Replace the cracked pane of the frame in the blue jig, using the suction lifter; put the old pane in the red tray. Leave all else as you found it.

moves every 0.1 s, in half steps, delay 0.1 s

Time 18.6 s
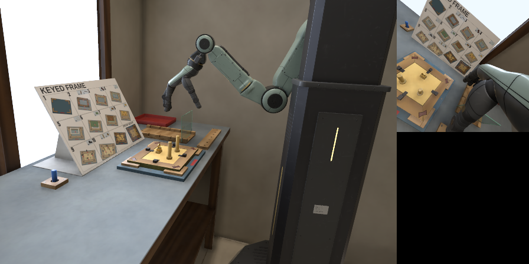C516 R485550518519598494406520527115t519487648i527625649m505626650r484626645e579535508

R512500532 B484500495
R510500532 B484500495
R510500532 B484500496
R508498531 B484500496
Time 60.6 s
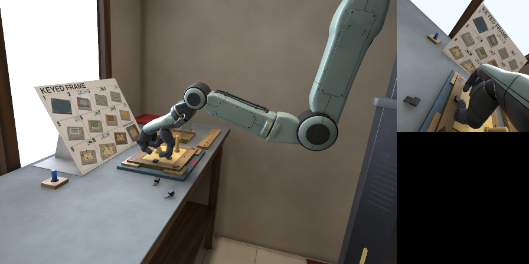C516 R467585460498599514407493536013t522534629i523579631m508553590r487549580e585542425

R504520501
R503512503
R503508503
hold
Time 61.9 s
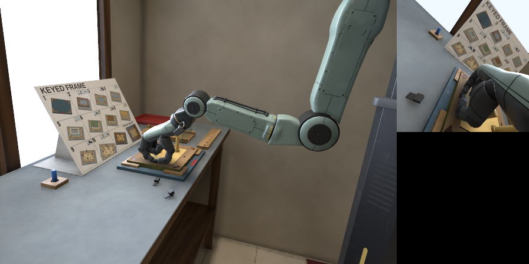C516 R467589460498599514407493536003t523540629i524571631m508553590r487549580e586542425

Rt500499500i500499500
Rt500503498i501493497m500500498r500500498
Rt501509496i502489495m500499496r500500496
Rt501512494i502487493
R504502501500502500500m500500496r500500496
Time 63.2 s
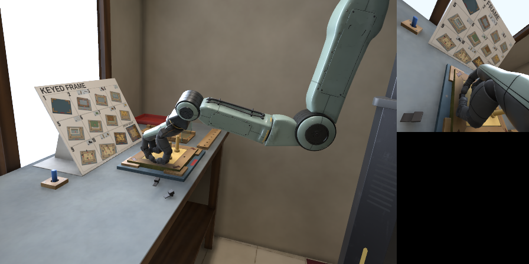C516 R467589460502599514423493563001t521541629i526569631m508553578r487550570e582542424

R501498502498466499500i501487492m500501499r500501499
R501494502498466501500
R504492501499472502500
R503492503500482500500
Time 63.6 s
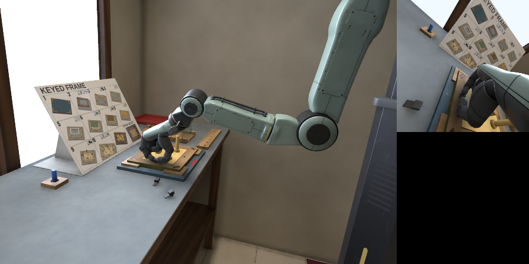C516 R467587460499599514409493541001t522541628i524569631m508554576r487551568e585542425

hold
R501498502
hold
hold
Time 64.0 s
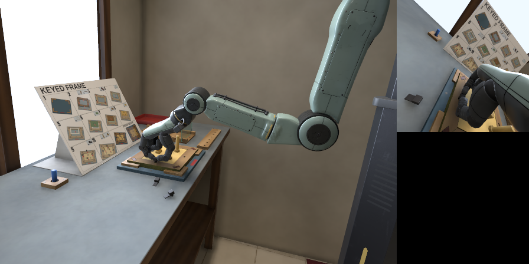C516 R467586460498599514407493537001t522541628i524569631m508554576r487551567e585542425

hold
R503490503
R498480499498500501500
R483478485488498505500
R463482469481498507500
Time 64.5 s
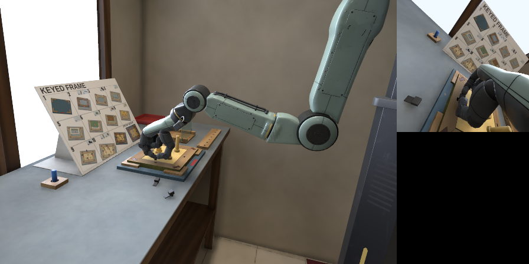C516 R466584460498599513407493537001t522541628i524569631m508554576r487551567e585542425

R445492457473498509500
R437502448468498512500
R439524449468498512500
R448544455472498511500t503512494
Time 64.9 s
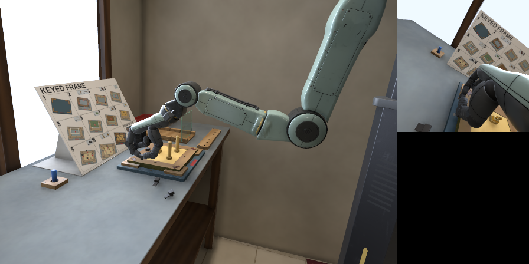C516 R453582448490599491407494536001t522541628i524569631m508554576r487551567e575541428

R470550473483500508500
R490546491493500504500
R502534499
R506520502
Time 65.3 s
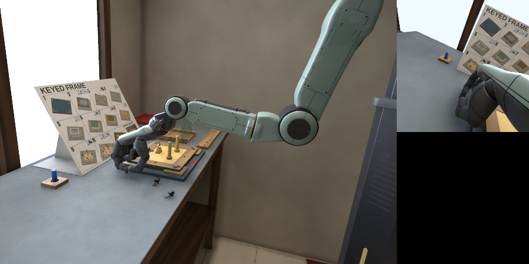C516 R446591442487597481407495536002t523541628i524569631m508554576r487551567e573540428

R503510503
R501506502
hold
hold
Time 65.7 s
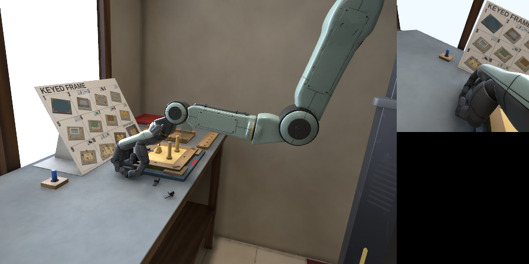C516 R446594442486597481407494536002t523541628i524569631m508554576r487551567e573540428

hold
Rt501506497i501493497
Rt499500500i500499500
Rt500499500i500501500
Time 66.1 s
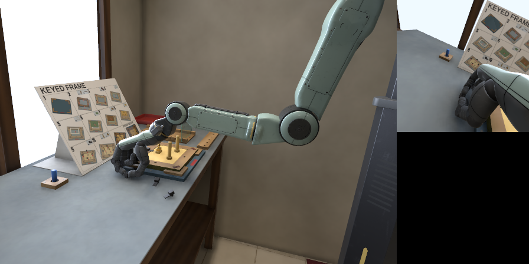C516 R446594442486597481407494536002t523540628i524569631m508554576r487551567e573540428

hold
Rt500499500i500501500
Rt500499500i500501500
Rt500495499i499505499m500500501r500500501
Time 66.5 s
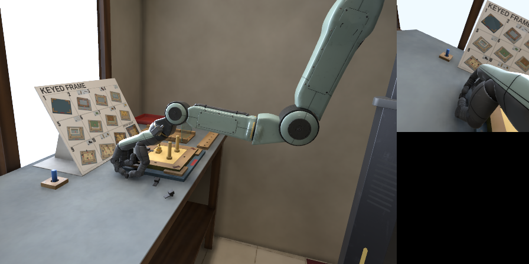C516 R447594442486597481407494536005t523539629i524571631m508554576r487551567e573540428

Rt500492500i499510499m500499506r500498506
Rt500495500i499508499m500498509r500499506
Rt500499501i500504500m500499509r500499507
R503496503m500500506r500499506
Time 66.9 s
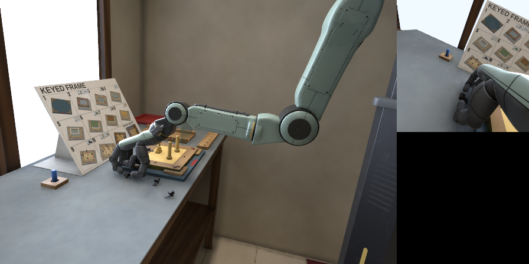C516 R446594442486597481407494536014t523533629i523580630m508552585r487550574e573540428

R503490503m500500504r500499505
R503478503i500499500r500499503
R503462503
R504448507500494500500
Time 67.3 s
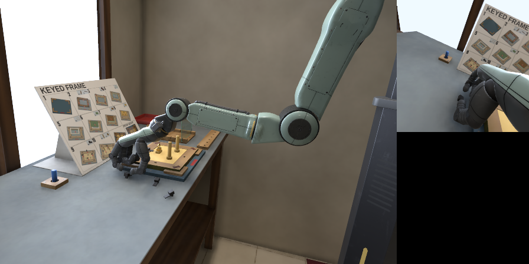C516 R447589442486597481407494536013t523533629i523579630m508552589r487548579e573540428

R506436516503484503500
R505442526505476503500
R507464535506468502500m500500501
R508482539508464502500
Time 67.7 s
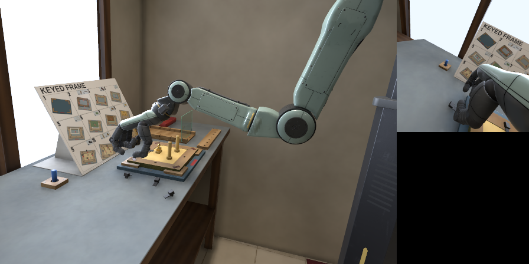C516 R448577447487598482402491519013t523533629i523579630m508552589r487548579e571539431

R508492539507464504500
R511498538507464504500
R511500538507464504500
R509502537507464504500
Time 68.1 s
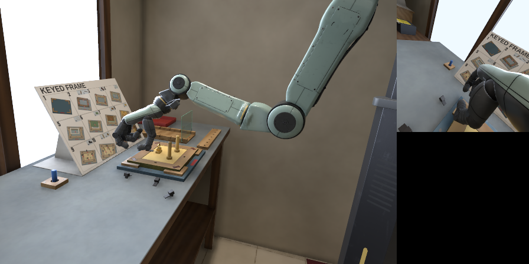C516 R449576455489598485401487491013t523533629i523579630m508552590r487548579e567537437

R509502537507464504500
R509502537508464502500
R509500536508464502500
R511500536507466504500
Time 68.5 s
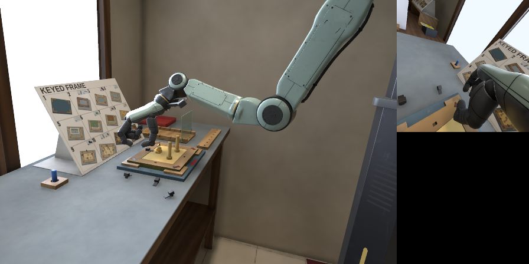C516 R450576462490599488407486466013t523533629i523579630m508552590r487548579e562535442

R511502538507466504500
R509502537509464504500
R509500537510464503500
R509500536508464502500
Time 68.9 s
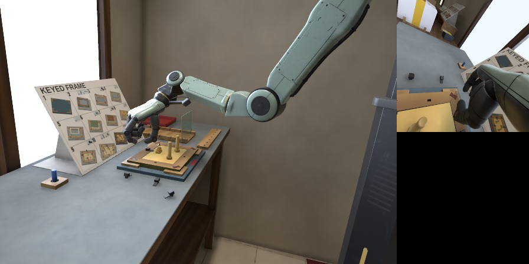C516 R452577470489599492420486441013t523533629i523579630m508552590r487548579e556530450

R509500536507464504500
R511500536507464504500
R511502536510466503500
R511506536510466503500
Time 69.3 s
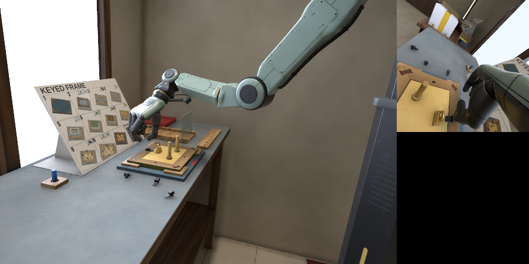C516 R453577479488599495443489419013t523533629i523579630m508552590r487548579e547522460

R509512536507464504500
R509518529506470502500
R509522519506480502500
R508520510504488501500
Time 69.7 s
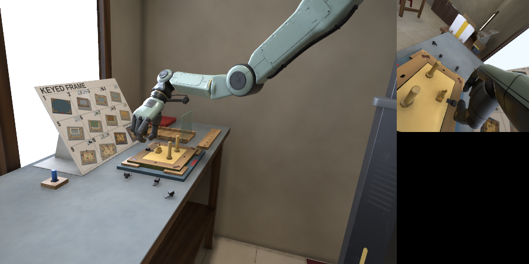C516 R454580485487599497461492408013t523533629i523579630m508552590r487548579e542515466

R505512503
R504506499
hold
hold
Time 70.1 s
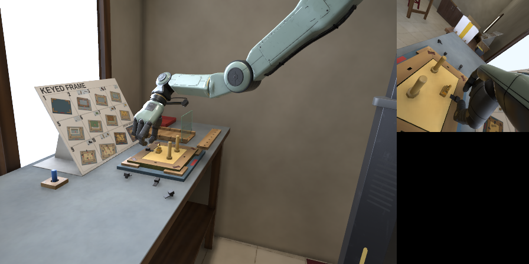C516 R454583486486599497465493407013t523533629i523579630m508552590r487548579e540512468

hold
hold
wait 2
R505498497
hold
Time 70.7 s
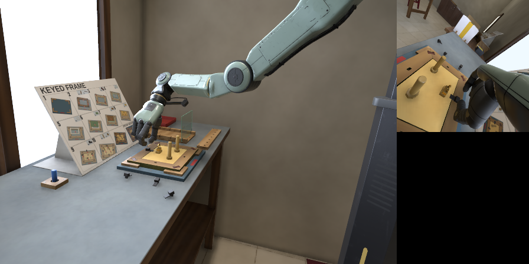C516 R454583486487599497464493407013t523533629i523579630m508552590r487548579e540513468

R504498499
hold
hold
R504514499
R504528499
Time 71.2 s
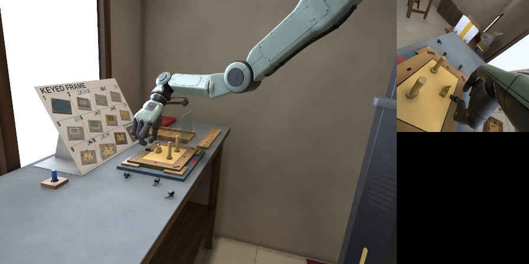C516 R454582486487599497464493407013t523533629i523579630m508552590r487548579e540513468

R504526499
R504516499
R505510497
R505504497
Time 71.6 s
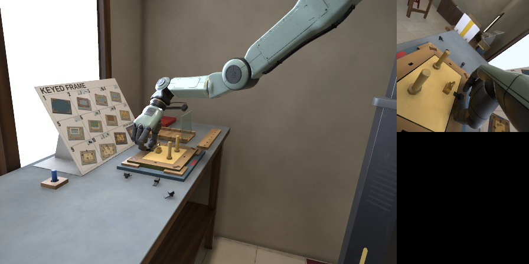C516 R454588486487599497464493407013t523533629i523579630m508552590r487548579e538510469

hold
hold
Rt499504500i500497500
Rt499505499i500495500
hold
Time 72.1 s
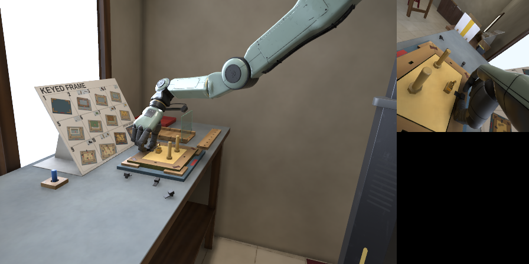C516 R454589486487599497464493407010t522535629i523577630m508552590r487548579e538510469

Rt500502500i500495500
Ri501495500
Rt501501500i501495500
Rt501502500i501495500
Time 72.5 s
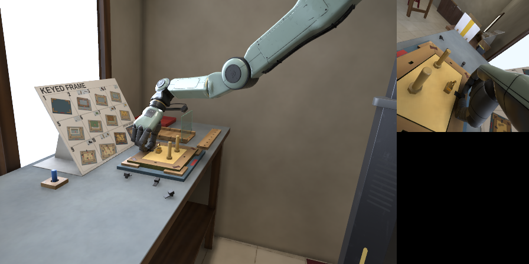C516 R454589486487599497464493407004t522538629i524571631m508552590r487548579e538510469

Rt500504500i499500500
Rt500502499i500498499m500500499
Rt500506496i501493496m500500497r500500497
Rt501510494i502488493m500499496r500500496
Rt502511494m500500496
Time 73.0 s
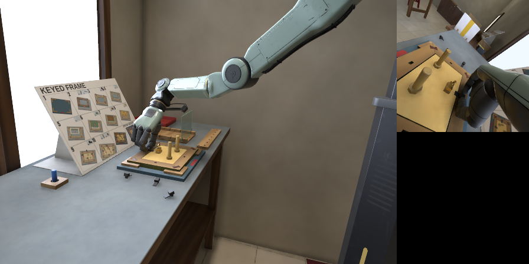C516 R454589486487599497464493407001t522540628i524569630m508552588r487548578e538510469

R504498499500508500500t502513495i503487494m500500496r500500497
R504500501500522500500m500500496r500500497
R504500501499532502500i502487493m500500496r500500497
R504502499499538502500m500500496r500501497
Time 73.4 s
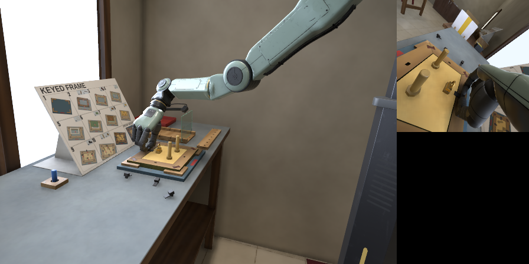C516 R454589487487599499455493411000t523541628i527568631m508552582r487548573e543516466

R504502499500534500500m500500496r500501497
R502500501500522500500
R499500502499506502500m500501497r500501497
R502500501499486502500
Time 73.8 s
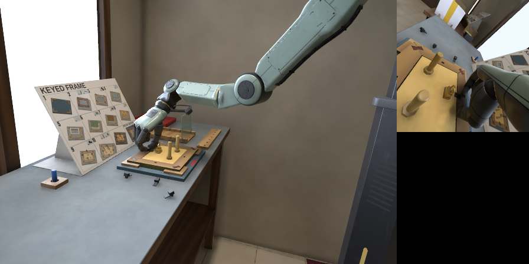C516 R454589486487599501438493422001t520540629i524568631m508552578r487549570e548521462

R502498501500472500500
R502494501500466500500m500501499r499502499
R505490497500468500500
R505486497500476500500
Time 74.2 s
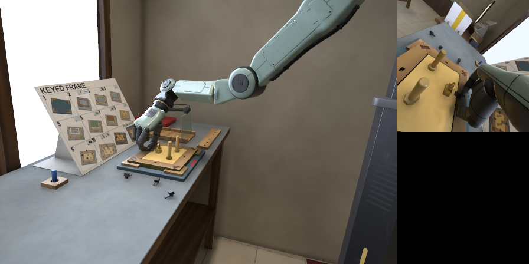C516 R454588487486599498456492411001t522540629i524568631m508554576r486551568e541513467

R505488497500486500500
R505492497
hold
hold
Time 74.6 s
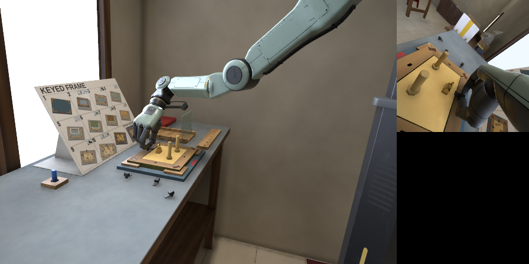C516 R454586486486599497464493407002t522540629i524568631m508554575r486552567e539511469

hold
hold
R504488499
R502478494499500502500
R492478477501502504500
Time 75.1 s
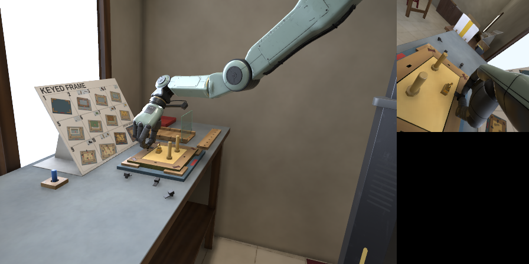C516 R454585486486599497464493407002t522540629i524568631m508554575r486552567e539511468

R481482456502506507500
R468490432506510510500
R459496415507512512500
R454500407505512514500
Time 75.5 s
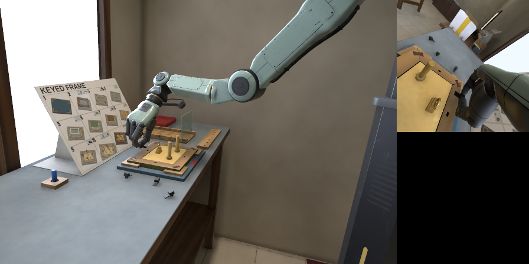C516 R448582475481598501459493409002t522540629i524568631m508554575r486552567e542518460

R454500407505510514500
R454502407507512514500
R456500408506512516500
R458500410506512516500
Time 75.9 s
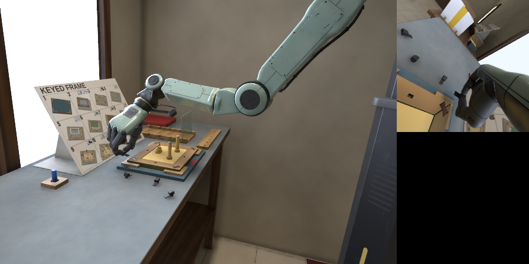C516 R435582452471595509451493413002t522540629i524568631m508554575r486552567e547527444

R459504415504512516500
R462524424505510514500
R469544438503508511500
R483548462502504507500
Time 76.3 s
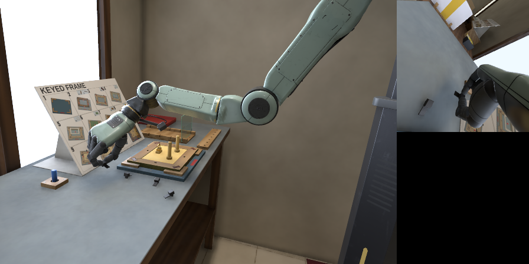C516 R426586436464592515445492417002t522540629i524568631m508554575r486552567e548530435

R498540485501502504500
R502526499
R505516503
R503508503
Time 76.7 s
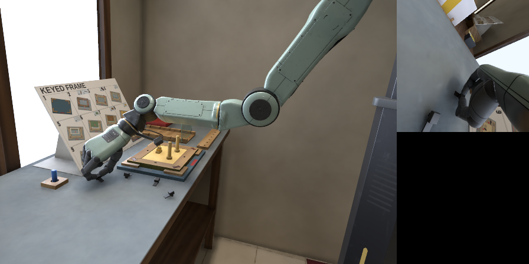C516 R425593434462591515444491417002t522540629i524568631m508554575r486552567e548530434

hold
hold
hold
R504500501
hold
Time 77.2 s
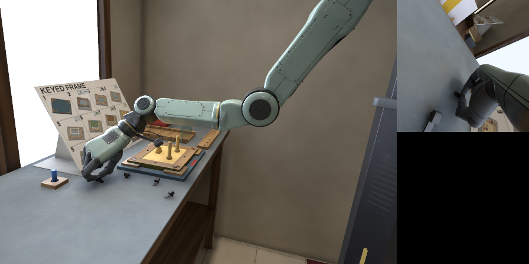C516 R425593434462591516445491417002t522540629i524568631m508554575r486552567e548530434

Rt501509496i502490494
Rt501503499i501496498
Rt500499500i500501500
hold
Rt500499500i500501500
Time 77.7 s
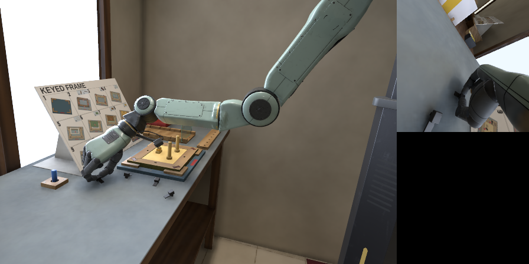C516 R425593434462591515445491417003t522539629i524569631m508554575r486552567e548530434

Rt500499500i500501500
Rt500497500i499503500
Rt500493500i498509499m500499504r500498503
Rt500493501i499509499m500499507r501497507
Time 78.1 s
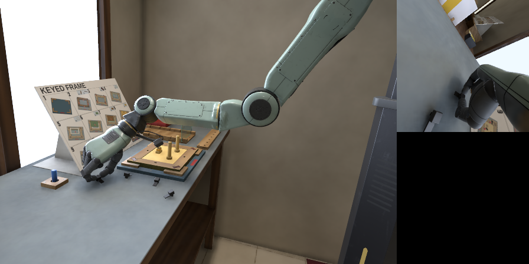C516 R425593434462591515445491417006t522538629i524571631m508554575r486552567e548530434

Rt500497500m500500507r501497508
Rt500501500i500501500m500500507r500499507
R504492501m499500507r500500505
R504482501
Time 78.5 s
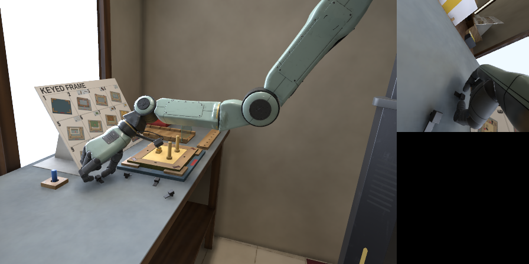C516 R425593434462591515445491417015t522532629i523579630m508553584r487548576e548530434

R504474501m500500503r500500502
R502466501
R502458501
R504452501
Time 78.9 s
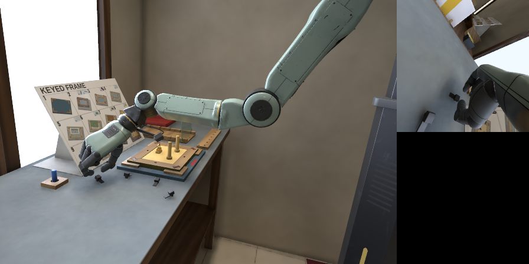C516 R425588434462591516445491417013t522534629i523579631m508553589r486549579e549530434

R503462503
R501476502
R502490501
hold
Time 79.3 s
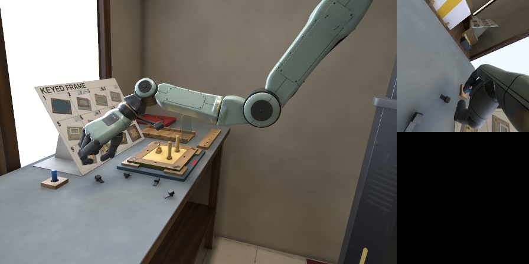C516 R425579434462591516445491417013t522534629i523579631m508553589r486549580e549530434

R504500501
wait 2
Rt501497505i499505507m499500505
Rt501485515i500519517m498506526
Rt500471519i503534518m497533551
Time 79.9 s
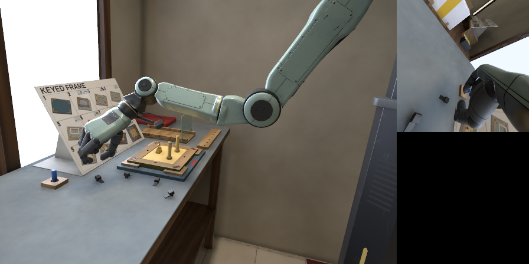C516 R425579434462591516445491417017t522531633i522583636m507552594r486549580e549530434

Rt500464512i505534509m501563550
Rt499471503i505522501m502558529
Rt497485499i505510499m502539507
Rt497493499m501517500
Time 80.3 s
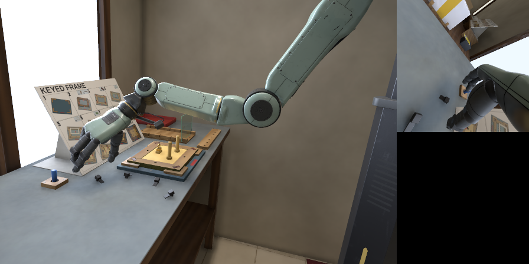C516 R425579434462591516445491417102t522494649i527622650m507609650r486549580e549530434

hold
hold
R490494497494510498500t500506501i500499500m500498500
R477488494489520495500t500509501i500495500m500494500
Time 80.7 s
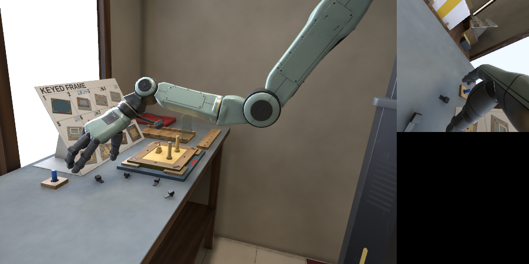C516 R425579434462591516445491417115t519488648i530623650m508626650r486549580e549530434

R469490492486526492500t500511501i500493500m500491500
R467496491486530490500t500511500i501494498m500490500
R467496491486530492500t500511500m500490500
R469496492484530492500t500510500i500495499m500489500
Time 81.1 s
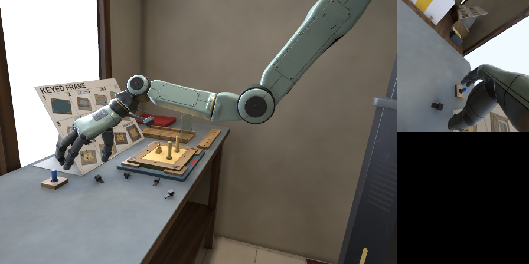C516 R418577431472595512427487432091t520503649i531612650m508615650r486549580e542526433

R469498492484530492500t500510500i500493500m500489500
R469498492486530492500t500511500i500491500m500489500
R469498492486530492500t500509500i500490500m500490500
R469498492486528492500t500509500i500490500m500490500
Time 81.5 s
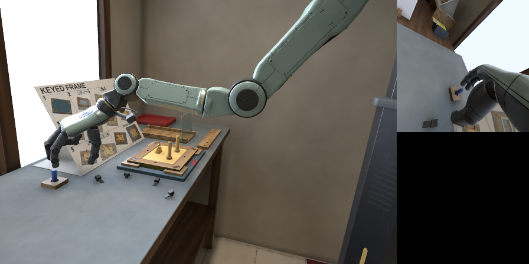C516 R410577429481598506413486453067t520516649i531603650m508600650r486549580e535522432

R469494492485528494500t500508500i500489500m500490500
R467488491485530496500t500508500i500489500m500489500
R469484494486526496500t500509500i500489500m500489500
R474482495490520497500t500509500i500490500m500495500
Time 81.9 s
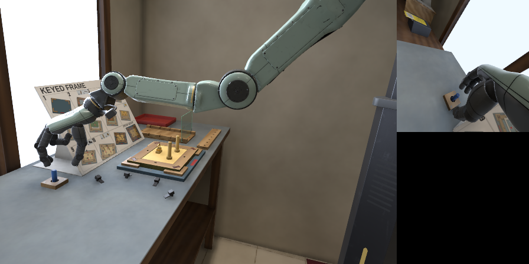C516 R402576427487599498404487475043t519526649i531588650m508587650r486549580e527515431

R482480497494514500500t500503500i500495500m500495500
R487478501497508503500t500503500i500495500m500496500
R491474502t500505498i500498499m500496499r500500499
Rt500501500i500499500m500499500r500499500
